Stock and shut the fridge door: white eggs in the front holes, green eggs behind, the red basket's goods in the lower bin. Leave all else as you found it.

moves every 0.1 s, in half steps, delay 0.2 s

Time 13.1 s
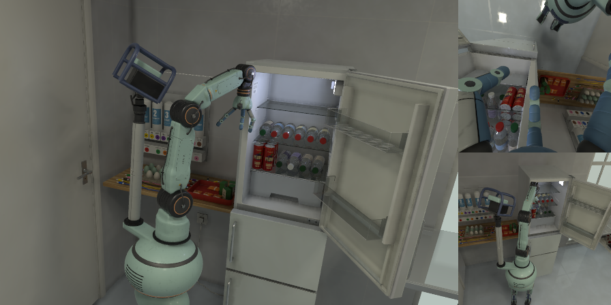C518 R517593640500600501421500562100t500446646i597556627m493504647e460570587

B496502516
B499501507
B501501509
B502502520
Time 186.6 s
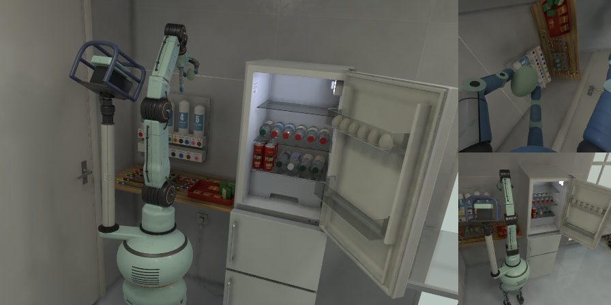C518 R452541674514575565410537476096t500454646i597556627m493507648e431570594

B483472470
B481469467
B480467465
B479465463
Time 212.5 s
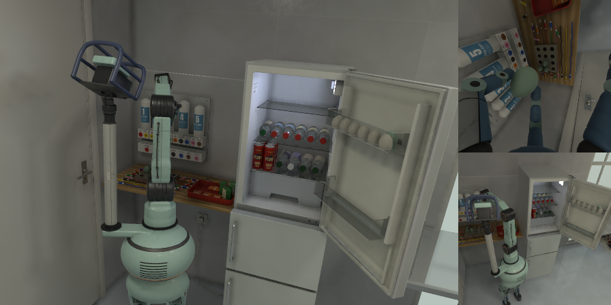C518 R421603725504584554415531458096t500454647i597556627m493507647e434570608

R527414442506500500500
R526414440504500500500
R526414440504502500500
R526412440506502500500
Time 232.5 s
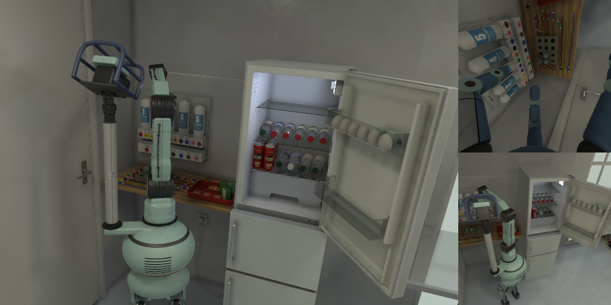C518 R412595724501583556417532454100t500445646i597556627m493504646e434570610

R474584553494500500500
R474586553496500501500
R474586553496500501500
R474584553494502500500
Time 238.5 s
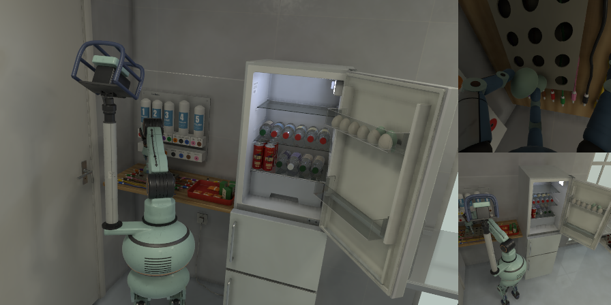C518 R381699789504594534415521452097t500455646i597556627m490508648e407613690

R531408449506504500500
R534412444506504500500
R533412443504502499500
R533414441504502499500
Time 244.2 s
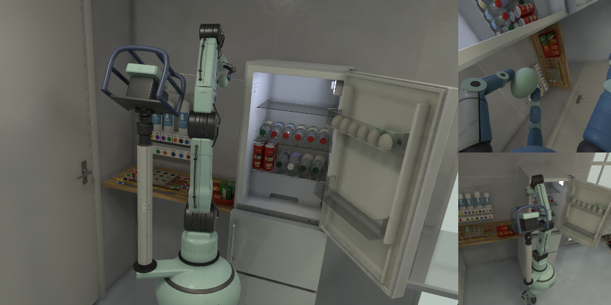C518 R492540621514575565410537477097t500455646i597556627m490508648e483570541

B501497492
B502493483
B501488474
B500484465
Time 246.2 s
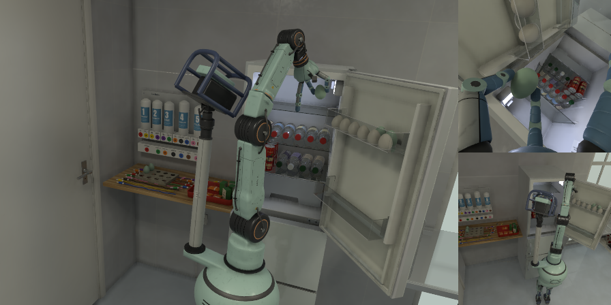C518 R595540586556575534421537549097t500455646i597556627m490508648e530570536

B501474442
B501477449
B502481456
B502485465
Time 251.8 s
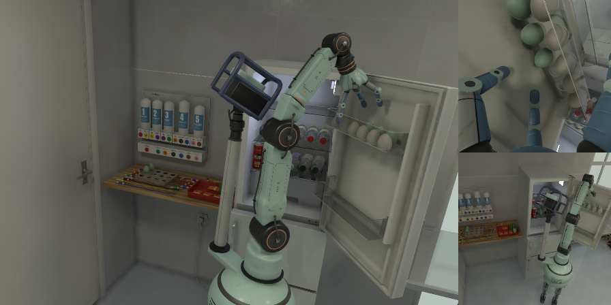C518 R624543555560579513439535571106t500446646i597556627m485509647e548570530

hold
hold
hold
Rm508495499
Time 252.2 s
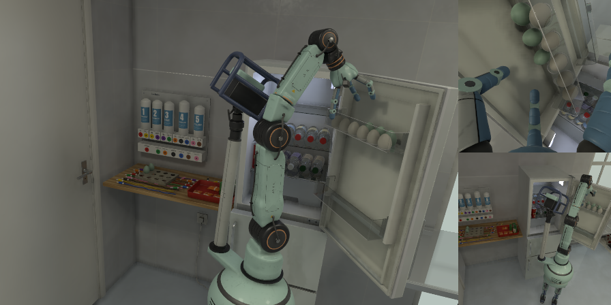C518 R618539552565575514441538571106t500446646i597556627m485509647e542570527

hold
hold
hold
hold
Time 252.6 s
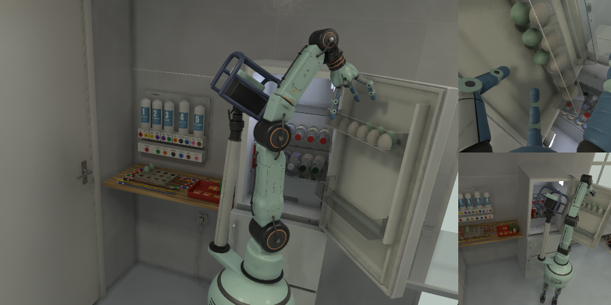C518 R618539552565575514441538571102t500446646i597556627m490506647e542570527

hold
hold
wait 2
B500501502
B500504508
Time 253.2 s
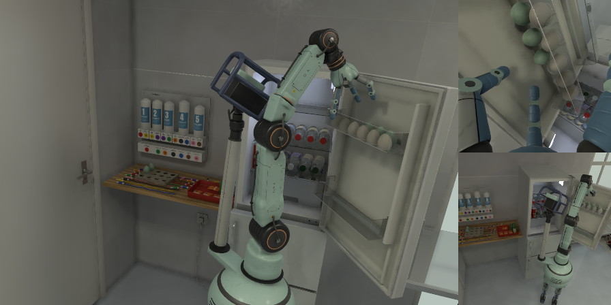C518 R618539552565575514441538571100t500446646i597556627m493504646e542570527

B500507517
B499511526
B499515534
B499518543
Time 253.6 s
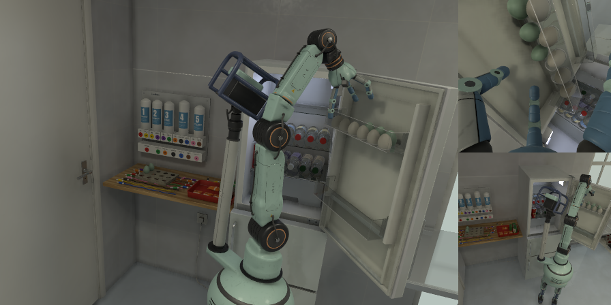C518 R615540557564575517438538569100t500446646i597556627m493504646e540570529

B498521550
B498524557
B498527563
B497529569
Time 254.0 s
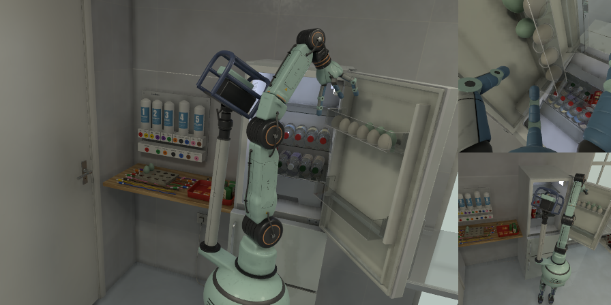C518 R606540571561575525430538560100t500446646i597556627m493504646e536570532

B497531573
B497533577
R498500499 B496534580
B496534581
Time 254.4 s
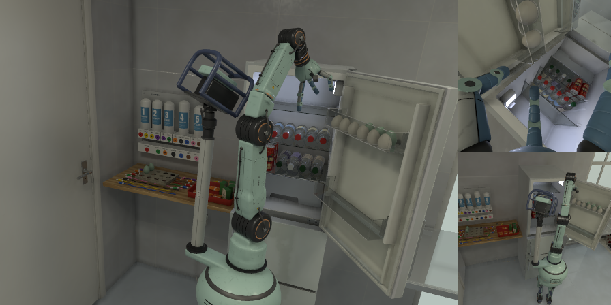C518 R587540591555575537419538544100t500446646i597556627m493504646e527570538

B496535583
B496534582
B496534582
B497533580
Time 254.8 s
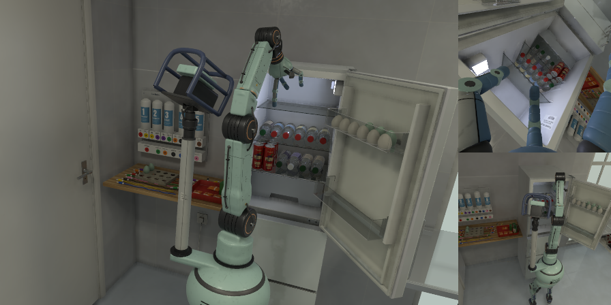C518 R560540608544575549410538523100t500446646i597556627m493504646e515570542

B497532576
B497530572
B497528565
B498526561
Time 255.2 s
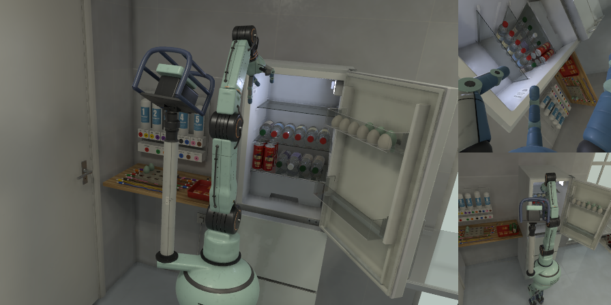C518 R531540618531575558407538501100t500446646i597556627m493504646e503570544

B498523555
B499520548
B499516539
B499513531
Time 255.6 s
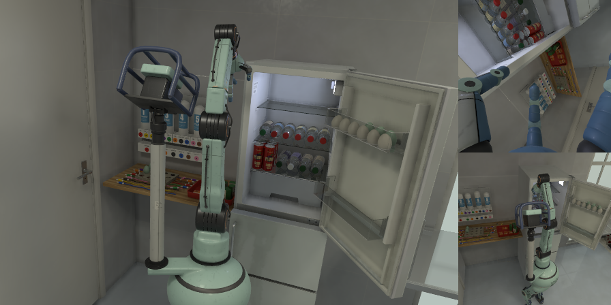C518 R508540621521575563409538485100t500446646i597556627m493504646e493570542

B499509522
B500506514
hold
B505503500
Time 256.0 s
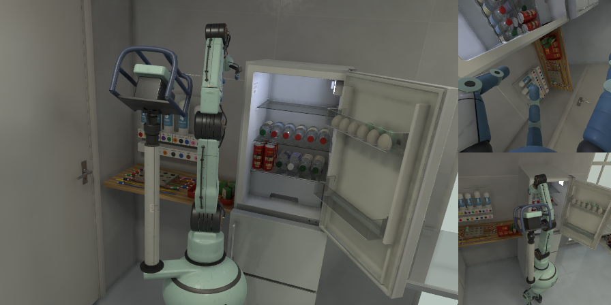C518 R497539621515575565410538477100t500446646i597556627m493504646e488570541

B511507497
B519513497
B526518496
B533523495
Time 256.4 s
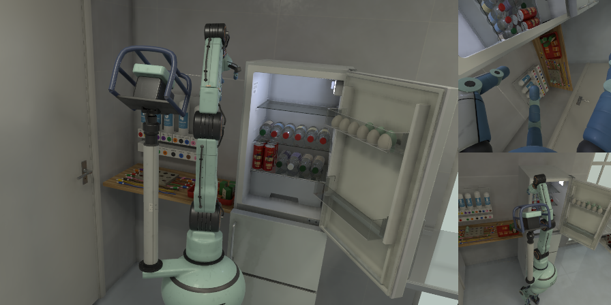C518 R496539623515575565410537477100t500446646i597556627m493504646e486570543

B539527493
B544530493
B548532492
B551534492
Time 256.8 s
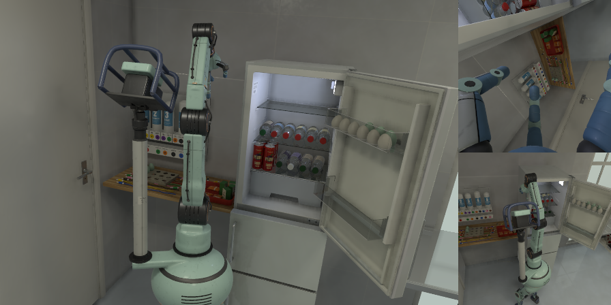C518 R483539635516575565410537479100t500446646i597556627m493504646e474570554

B553536491
B554537491
B554536491
B553536492
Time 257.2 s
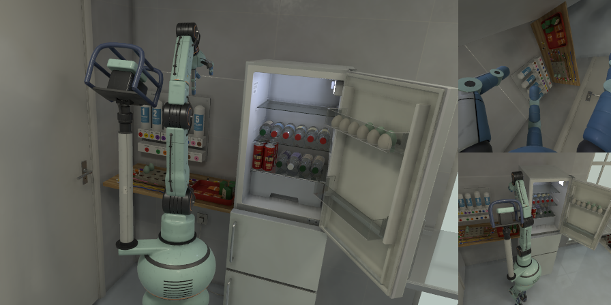C518 R466540655517575564409537481100t500446646i597556627m493504646e455570573

B551535492
B548532492
B544529493
B538526494
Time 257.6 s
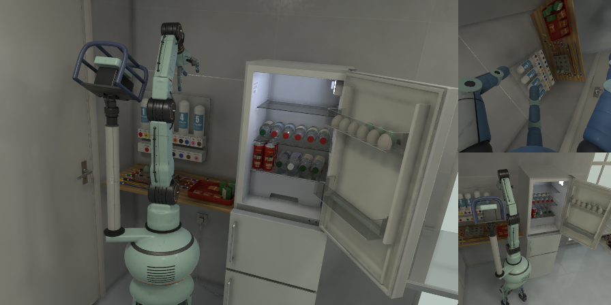C518 R446540677519575563409538484100t500446646i597556627m493504646e432570598

B532522494
B526518495
B519513497
B512508498
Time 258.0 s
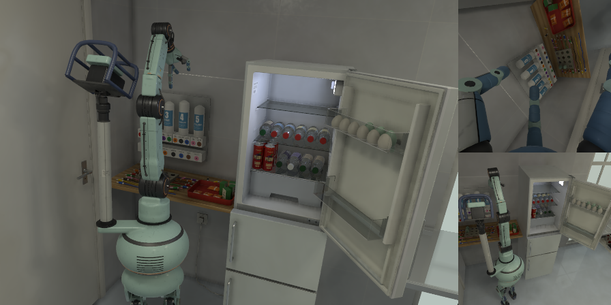C518 R437540689520575563409538485100t500446646i597556627m493504646e422570608

hold
hold
hold
hold
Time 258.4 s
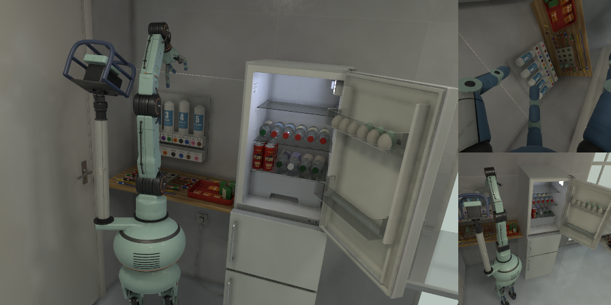C518 R434540693521575563408538486100t500446646i597556627m493504646e417570614

hold
hold
hold
hold
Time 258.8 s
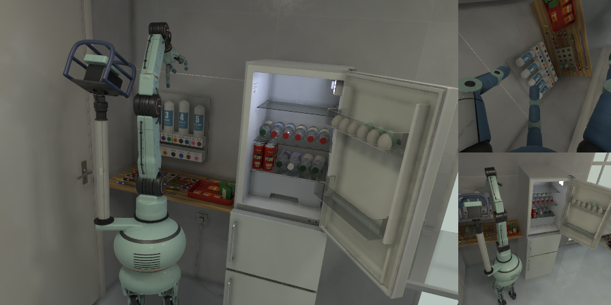C518 R434540692521575563408538486100t500446646i597556627m493504646e418570614

hold
hold
R491524516498498501500
R479548532
R470566544496498499500
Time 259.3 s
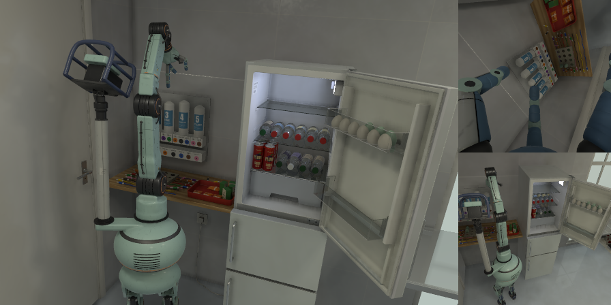C518 R434540693521575563408538485100t500446646i597556627m493504646e418570612

R467576551494496500500
R464584556494496502500
R464584556494496502500
R463584554494494502500
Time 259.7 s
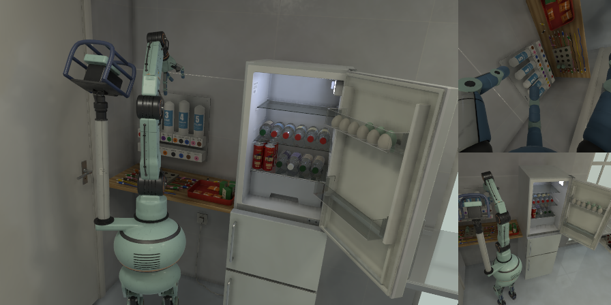C518 R429553701519577561409537482100t500446646i597556627m493504646e421571607

R464586556494494502500
R464586556494496502500
R464586556494496500500
R463584554494496500500
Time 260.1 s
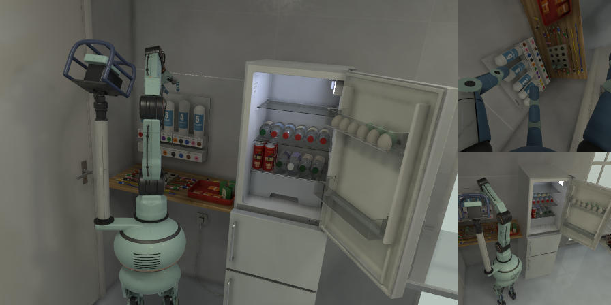C518 R421572713517580558409535478100t500446646i597556627m493504646e424571607

R463584554494496502500
R464584556494494502500
R464586556494494502500
R463584554496496501500
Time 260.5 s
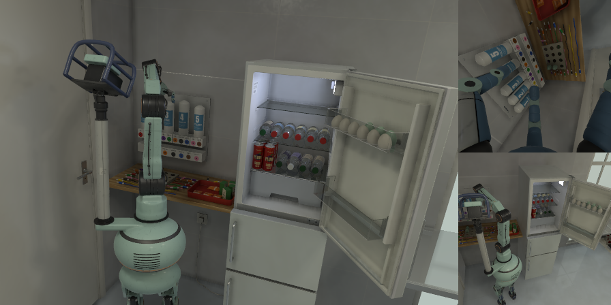C518 R413590725515583554409534474100t500446646i597556627m493504646e424570613

R463584554496496501500
R464584556494496502500
R464586556494496502500
R464586556494496502500
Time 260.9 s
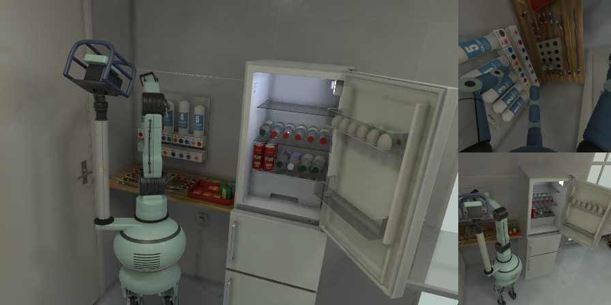C518 R405609737513585552410532470100t500446646i597556627m493504646e421570623

R463584554494496502500
R463584554494494502500
R464586556496494501500
R466584556496496501500
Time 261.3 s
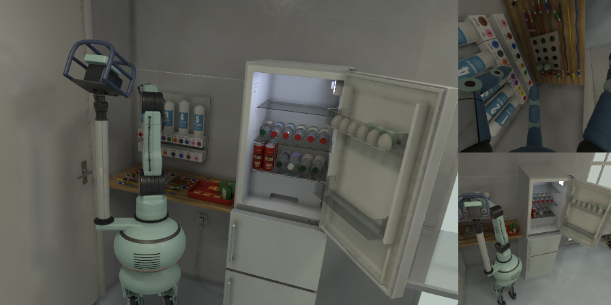C518 R397628749511587547411529466100t500446646i597556627m493504646e417571637

R463586554494496502500
R463586554494496502500
R464584556496496501500
R464586556496496501500
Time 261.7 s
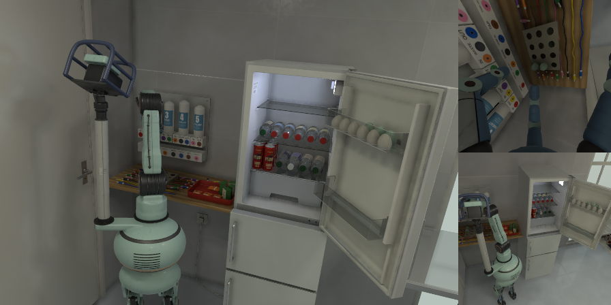C518 R389647761508589544412527462100t500446646i597556627m493504646e411576653

R463586554494496502500
R463584554494496502500
R464586556496494501500
R464586556496494501500
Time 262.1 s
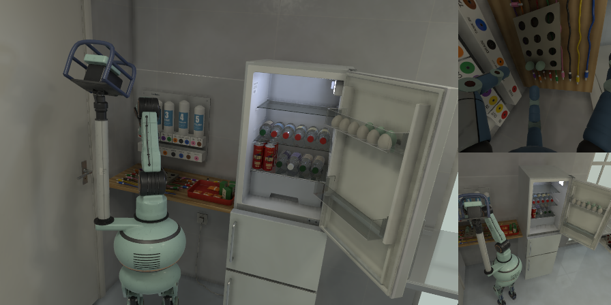C518 R381665773507591540413525458100t500446646i597556627m493504646e405585669

R464586556494496502500
R465582554494496502500
R468576549496496501500
R475562540498498501500
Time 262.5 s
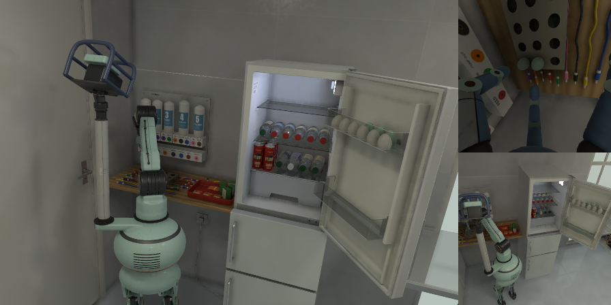C518 R373684785505593536414522454100t500446646i597556627m493504646e399599685

R482546529498498501500
R491522516
R497506505
hold
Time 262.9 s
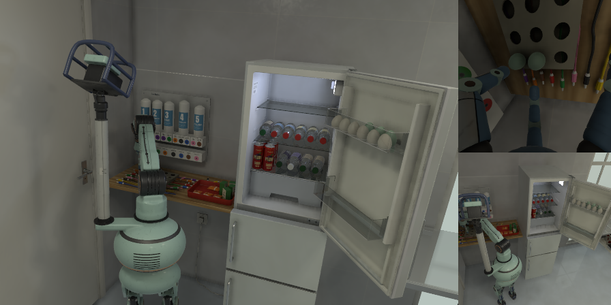C518 R367698794504594533415520452100t500446646i597556627m493504646e394613695

hold
hold
R499528498
R499554496500502500500
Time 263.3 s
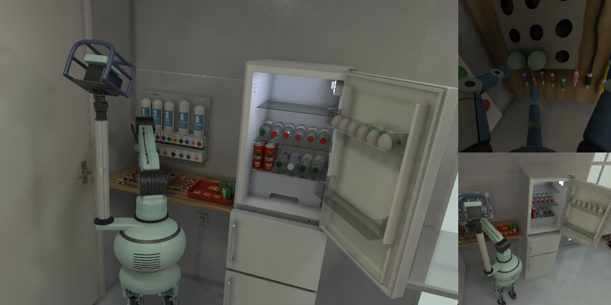C518 R366698794503594533415520451100t500446646i597556627m493504646e394614696

R499564496
R499556498
R499552498
R500544500
